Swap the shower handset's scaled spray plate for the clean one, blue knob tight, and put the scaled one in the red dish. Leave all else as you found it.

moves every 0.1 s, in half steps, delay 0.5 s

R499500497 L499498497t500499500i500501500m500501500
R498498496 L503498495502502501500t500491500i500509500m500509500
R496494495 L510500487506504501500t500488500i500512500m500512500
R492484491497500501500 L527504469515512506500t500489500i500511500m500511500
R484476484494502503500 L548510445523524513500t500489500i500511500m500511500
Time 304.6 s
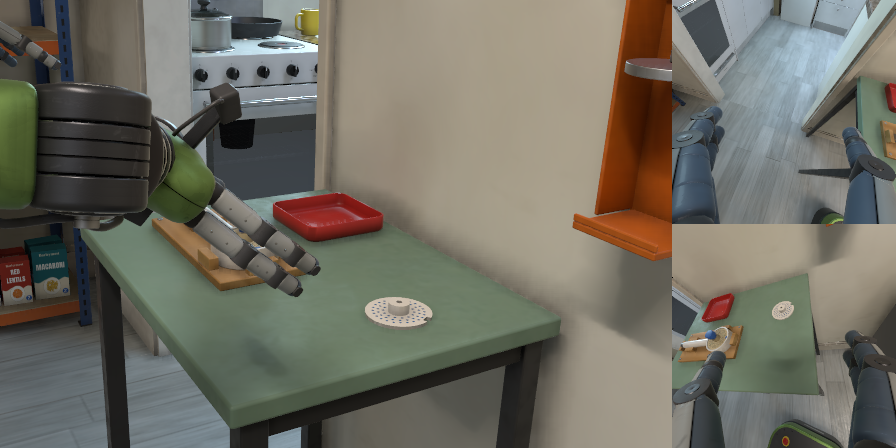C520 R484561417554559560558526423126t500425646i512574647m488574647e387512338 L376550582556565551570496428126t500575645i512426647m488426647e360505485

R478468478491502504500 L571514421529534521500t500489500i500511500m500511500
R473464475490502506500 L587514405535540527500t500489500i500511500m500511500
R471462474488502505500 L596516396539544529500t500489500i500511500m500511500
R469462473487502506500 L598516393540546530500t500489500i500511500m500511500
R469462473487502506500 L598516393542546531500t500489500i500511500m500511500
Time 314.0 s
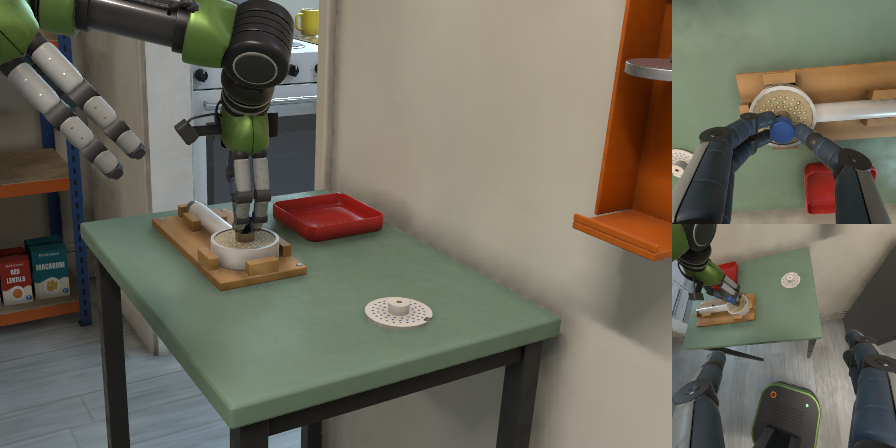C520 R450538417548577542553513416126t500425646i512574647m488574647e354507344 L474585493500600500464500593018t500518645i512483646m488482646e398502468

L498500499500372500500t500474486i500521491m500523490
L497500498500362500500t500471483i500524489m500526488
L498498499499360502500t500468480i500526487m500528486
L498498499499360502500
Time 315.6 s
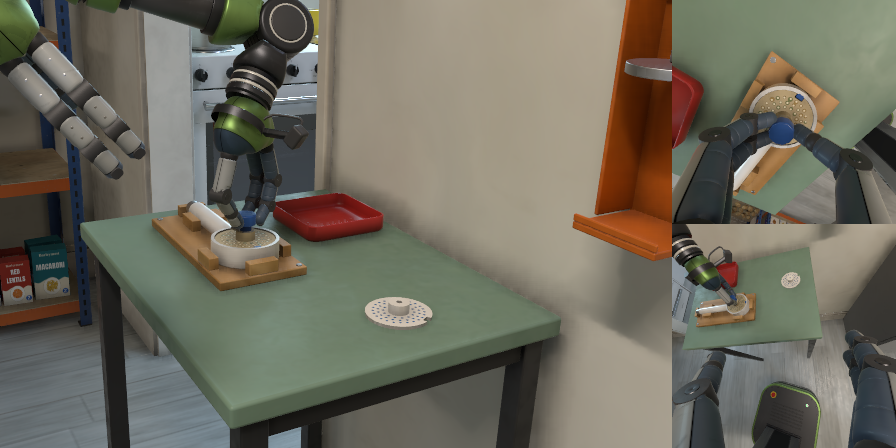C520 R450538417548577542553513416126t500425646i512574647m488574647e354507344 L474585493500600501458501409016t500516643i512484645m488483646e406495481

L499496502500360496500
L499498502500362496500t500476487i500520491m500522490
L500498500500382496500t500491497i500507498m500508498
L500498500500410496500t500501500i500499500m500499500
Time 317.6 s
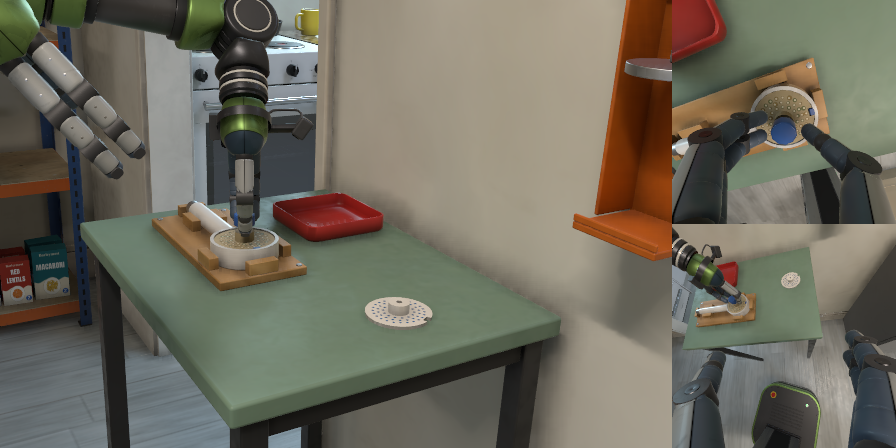C520 R450538417548577542553513416126t500425646i512574647m488574647e354507344 L474585493501600501502501400037t500528645i512474647m488474646e397501480

L496496500501642503500
L497498498502642501500
L497498501502642501500
L496498500502642501500
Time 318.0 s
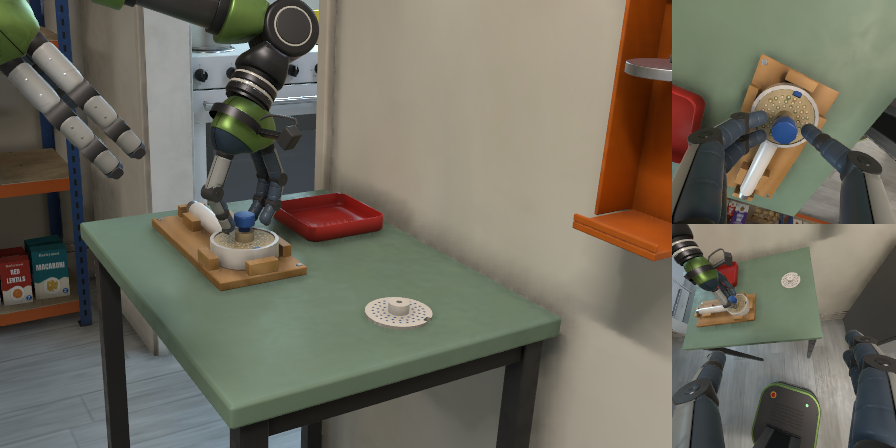C520 R450538417548577542553513416126t500425646i512574647m488574647e354507344 L474585493501600500429501430037t500528645i512474647m488474646e411491481

L497496501502642501500
L497498501502642501500
L497498501502642501500
L497498501502642501500
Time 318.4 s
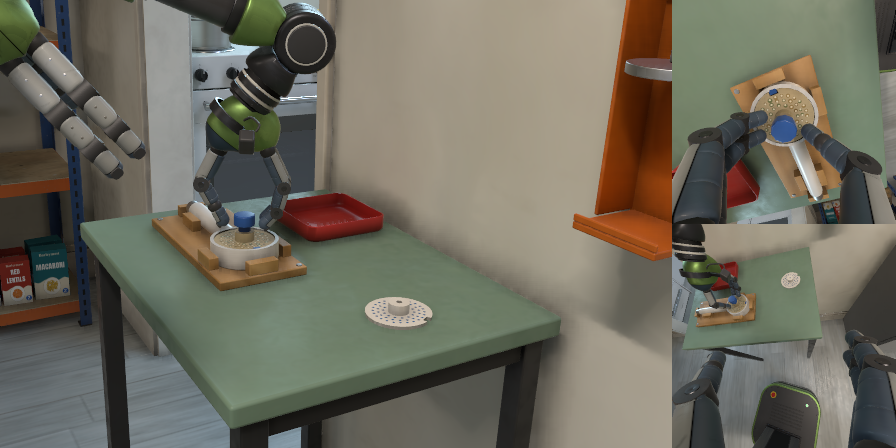C520 R450538417548577542553513416126t500425646i512574647m488574647e354507344 L474584493501600500400501503037t500528645i512474647m488474646e416489476

L497498501502640501500
L497498501503640499500
L498498499501640498500
L498498499501640498500t500497500i500503500m500502500
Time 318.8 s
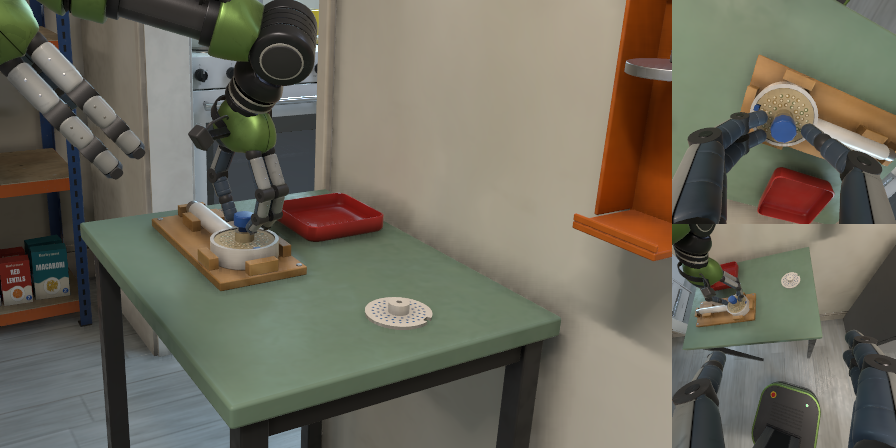C520 R450538417548577542553513416126t500425646i512574647m488574647e354507344 L474584493501600499433501574037t500528645i512474647m488473646e405497470

L500498500501622498500t500489500i500512500m500511500
L501498503502596497500t500488500
L501498503502560497500t500495500i500501500m500504500
Lt500491496i500507497m500506498
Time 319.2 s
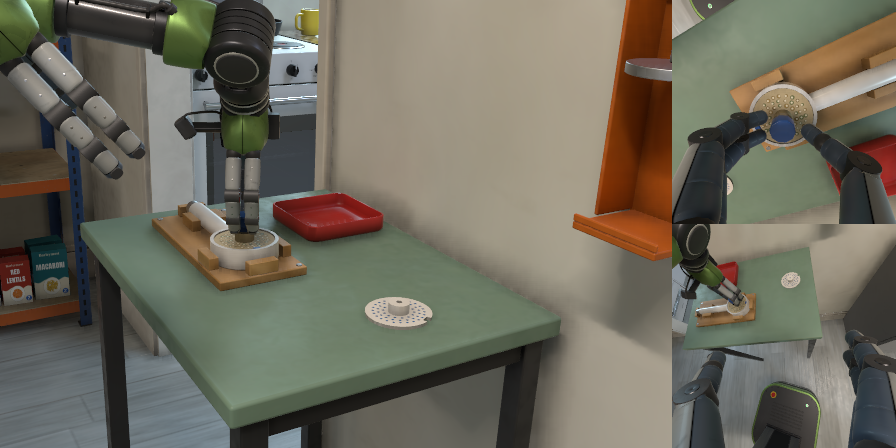C520 R450538417548577542553513416126t500425646i512574647m488574647e354507344 L474584493499600499507501600037t500528645i512474647m488473646e390505467

L498498499501512498500t500480490i500517492m500515494
Lt500475487i500523490m500520492
L498498499i500523491m500520492
Li500523491m500520492
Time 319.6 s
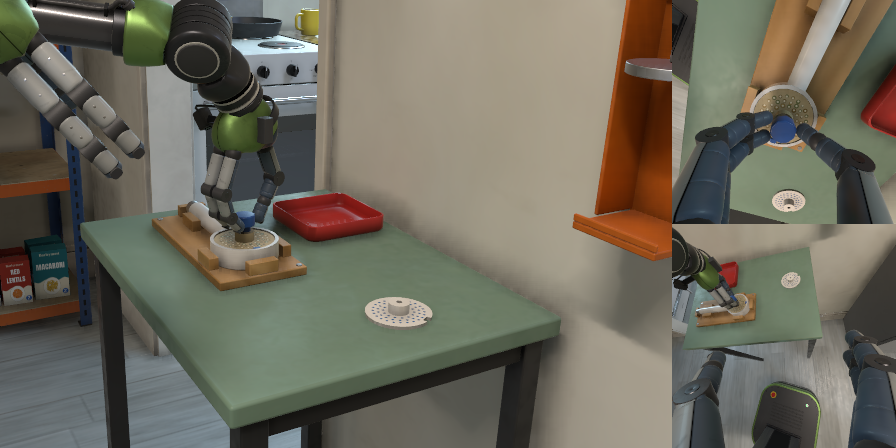C520 R450538417548577542553513416126t500425646i512574647m488574647e354507344 L474584493499600500571501571022t500520646i512481647m488480646e379509467

Lt500477489
L498498499500490500500t500481492i500520493m500516494
L497498501500468500500t500484494i500517494m500514495
L497498501500438500500t500487495i500515495m500512496
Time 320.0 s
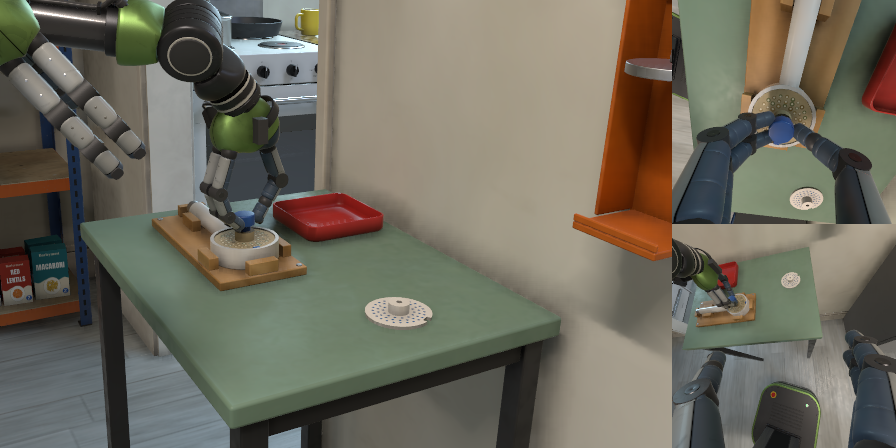C520 R450538417548577542553513416126t500425646i512574647m488574647e354507344 L475584493500600501580499560017t500516644i512482646m488482646e377510467

L496498500500404500500t500488496i500513496m500510497
L496498500500380500500t500489496i500512496m500509497
L497498501500364500500
L497498501500360500500i500511496
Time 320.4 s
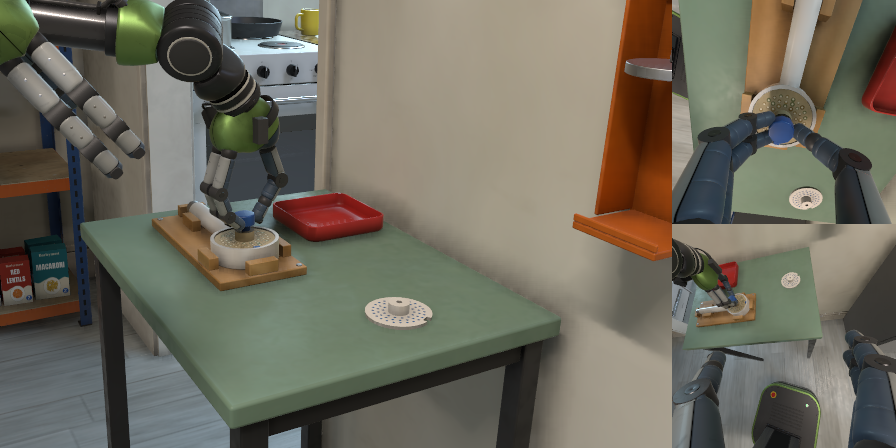C520 R450538417548577542553513416126t500425646i512574647m488574647e354507344 L475584493500600500578499562017t500517644i512482646m488482646e377510467

L497498501500358500500t500487495i500512496
L497498498502358501500t500486494i500513495m500510496
L497498498502358501500m500511496
L497498498502358501500
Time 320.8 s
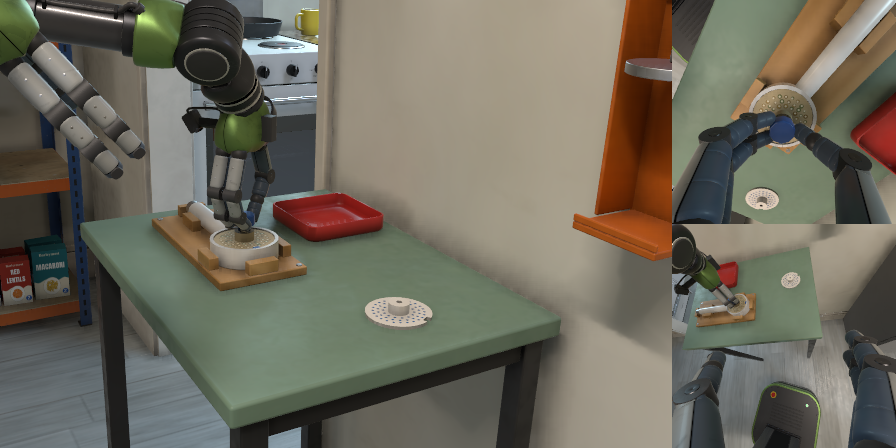C520 R450538417548577542553513416126t500425646i512574647m488574647e354507344 L474584493500600500536500593018t500518645i512483646m488483646e383508467

L497498498500358500500t500486495m500510497
L497496498499358502500
L497496498497358501500
L498498499497358501500
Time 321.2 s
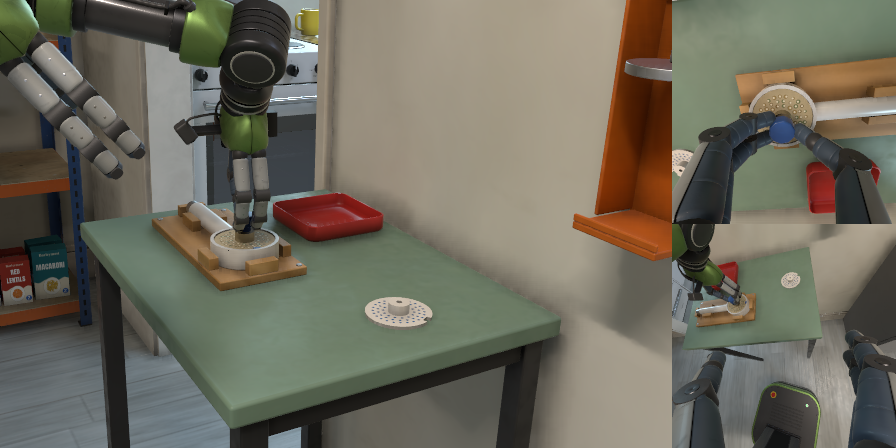C520 R450538417548577542553513416126t500425646i512574647m488574647e354507344 L474584493501600500457501590018t500518644i512483646m488483646e397502468

L498498499498358499500
L498498499498358499500
L497498498498356499500
L498498499498356499500
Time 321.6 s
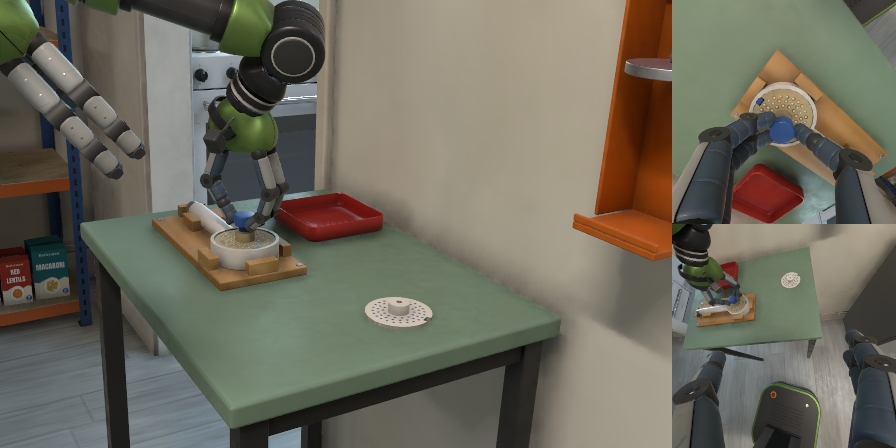C520 R450538417548577542553513416126t500425646i512574647m488574647e354507344 L474584493501600501405501532018t500518644i512483646m488483646e411493473

L499498497498356499500
L501498498498358499500
L501498498498358499500
L501498498499358497500
